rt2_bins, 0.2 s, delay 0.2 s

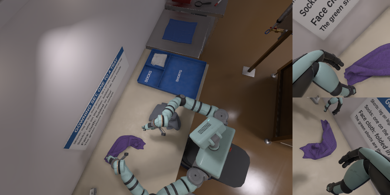R 548 102 162, 0 0 -100, 84 54 0, 52, tips 13 7 104, 18 72 106, 3 71 106. L 673 407 130, 2 0 -100, -98 -20 -2, 52, tips 13 -7 104, 18 -72 106, 4 -71 105. Base. Camera 390 227 1213, 27 -29 -92, -87 -49 -10

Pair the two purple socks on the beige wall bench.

0 128 128 128 128 128 128 90 128 128 128 128 128 128 128 128 128 132 112 121 128 130 152 89 128 128 128 128 128 128 128 128 128 128 128 128
